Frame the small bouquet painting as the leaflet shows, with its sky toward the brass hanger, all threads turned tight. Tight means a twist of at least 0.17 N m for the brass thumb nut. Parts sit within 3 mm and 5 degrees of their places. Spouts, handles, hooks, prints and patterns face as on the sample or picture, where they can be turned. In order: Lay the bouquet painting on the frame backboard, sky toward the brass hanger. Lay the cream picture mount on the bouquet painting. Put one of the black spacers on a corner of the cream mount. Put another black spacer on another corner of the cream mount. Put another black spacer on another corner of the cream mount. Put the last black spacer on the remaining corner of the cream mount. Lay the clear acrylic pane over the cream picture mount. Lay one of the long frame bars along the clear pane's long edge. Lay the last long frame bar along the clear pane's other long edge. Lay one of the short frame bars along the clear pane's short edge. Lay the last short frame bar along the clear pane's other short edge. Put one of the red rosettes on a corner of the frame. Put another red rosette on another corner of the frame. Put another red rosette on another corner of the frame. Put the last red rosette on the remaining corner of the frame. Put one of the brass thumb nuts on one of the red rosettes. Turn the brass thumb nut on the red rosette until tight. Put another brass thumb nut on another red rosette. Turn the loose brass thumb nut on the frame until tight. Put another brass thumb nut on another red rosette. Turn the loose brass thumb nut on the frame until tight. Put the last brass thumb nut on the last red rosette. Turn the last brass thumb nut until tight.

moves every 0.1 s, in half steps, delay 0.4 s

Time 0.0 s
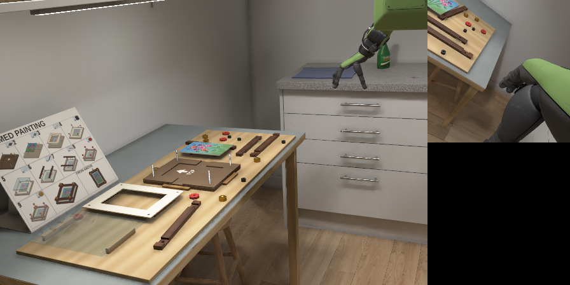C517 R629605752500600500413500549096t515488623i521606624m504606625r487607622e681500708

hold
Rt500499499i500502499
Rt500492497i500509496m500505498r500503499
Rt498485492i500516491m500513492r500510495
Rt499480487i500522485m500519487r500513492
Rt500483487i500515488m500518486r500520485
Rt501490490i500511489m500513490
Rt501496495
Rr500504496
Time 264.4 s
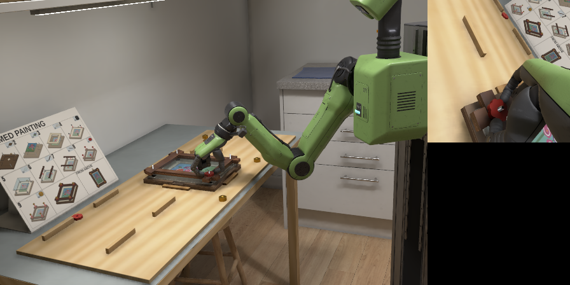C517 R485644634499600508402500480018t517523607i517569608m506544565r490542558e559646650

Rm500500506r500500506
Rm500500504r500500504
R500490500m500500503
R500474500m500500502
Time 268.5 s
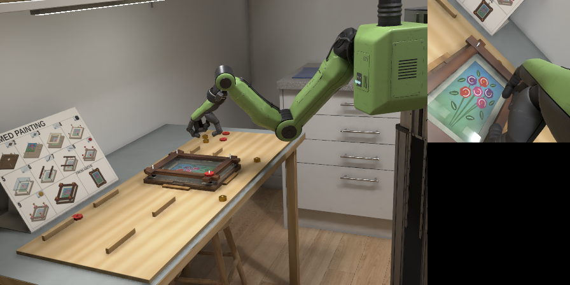C517 R484622667515599504409513539027t516518607i516576607m506543574r490540566e554617674

R504512574504536498500
R504512574504536500500
R504512574504536500500
R506512572504538498500
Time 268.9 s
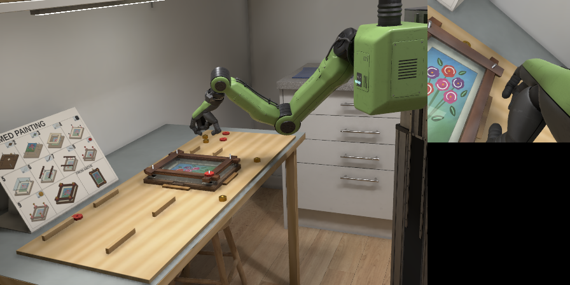C517 R485626683518598501424513563027t516518607i516576607m506543574r490540566e555614683

R506510570504538498500
R506510568504536498500
R508510568504536498500
R510510568504536498500
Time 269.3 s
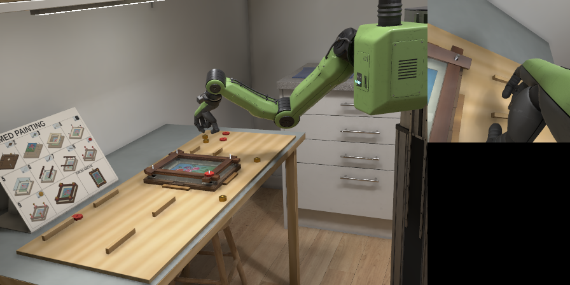C517 R485628699519598498444512582027t516518607i516576607m506543574r490540566e556610691

R512510568504538500500
R512510568504538502500
R514510566504536502500
R514510566506536504500
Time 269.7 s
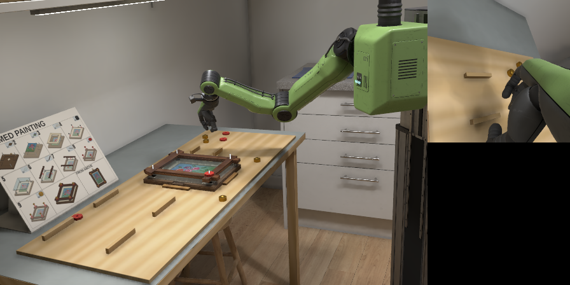C517 R487631713519598495469511594027t516518607i516576607m506543574r490540566e555606696

R514510568506536506500
R516510568506536506500
R516510568508534506500
R518512569508534508500
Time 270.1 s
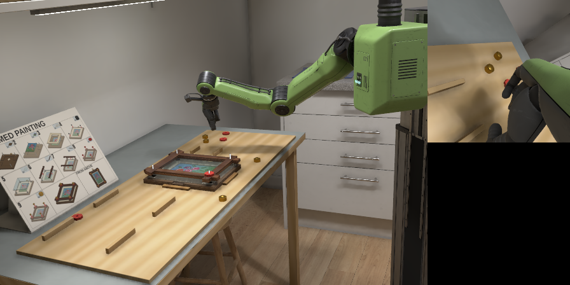C517 R489633728516598493496508600027t516518607i516576607m506543574r490540566e555602701

R520512569508536510500
R522514567508534510500
R524524565510532510500
R526536557510526508500
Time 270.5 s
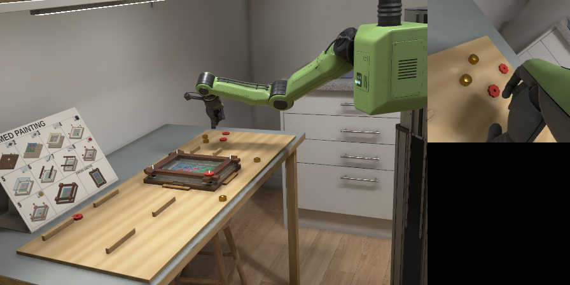C517 R492636743509599494522504597027t516518607i516576607m506543574r490540566e554597705

R519546537506514506500
R510546516
R504530504
hold
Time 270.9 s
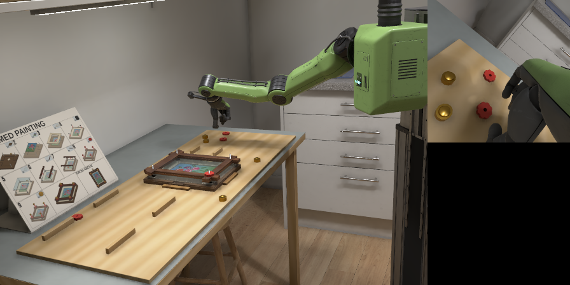C517 R497641757501600499545500589027t516518607i516576607m506543574r490540566e555594708

hold
hold
R500518500500494500500
R500538502500488500500
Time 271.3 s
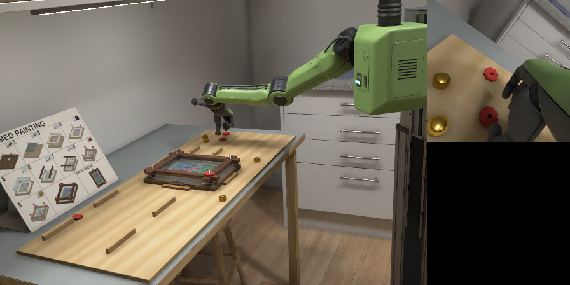C517 R498648759500600500546500589027t516518607i516576607m506543574r490540566e555595707

R500540502500488500500
R500530502500490500500
R500518500
hold
hold
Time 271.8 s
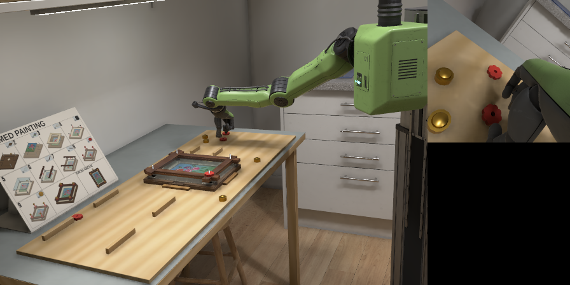C517 R498653760500600500541500591027t516518607i516576607m506543574r490540566e556597706

R498500500
R498502500
Ri500500501
hold
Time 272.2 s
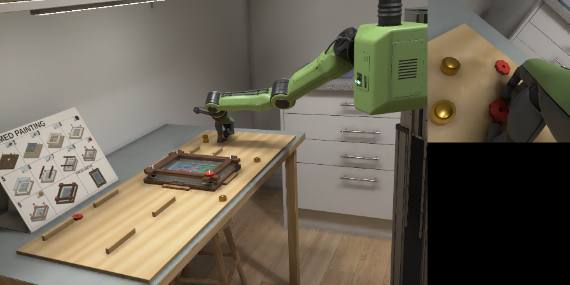C517 R498656760500600500538500592027t516518607i516576607m506543574r490540566e556598706

hold
R500502500t501505500i501495501
Ri501495500
hold
Ri500495500
Rt500501500
Rt499498500i500496501
Rt499496500i500495501
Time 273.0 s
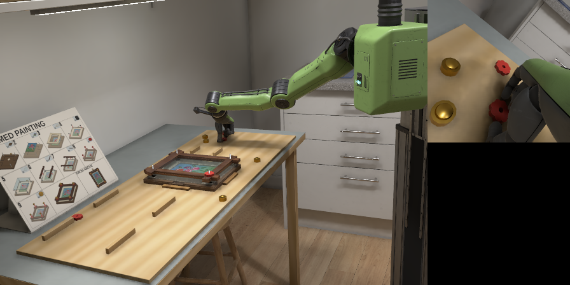C517 R498656760500600500538500592021t517522607i517572608m506543574r490540566e556598706

hold
Ri501495500
Ri501495500
Ri501495500
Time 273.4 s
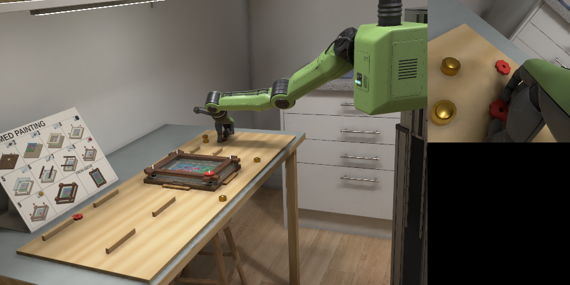C517 R498656760500600500538500592019t517522607i517568608m506543574r490540566e556598706

Rt500503499i500499499
Rt500505499i500498499m500500497r500500497
hold
R500488500500502500500t500504499i500496499m500500497r500500497
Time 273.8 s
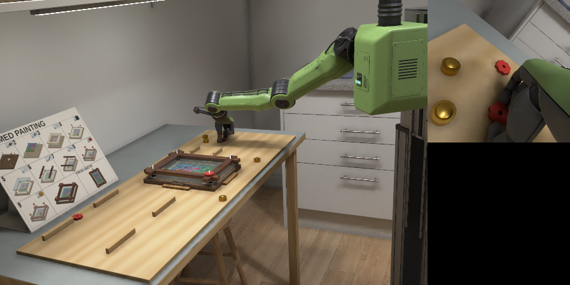C517 R498656760500600500538500592020t516519607i518563608m506543574r490540566e556598706

R500466502500508500500m500500497r500500497
R494454490500504498500t500502499i501495498m500500497
R489462464500490496500
R486476442502476494500m500500497r500501497
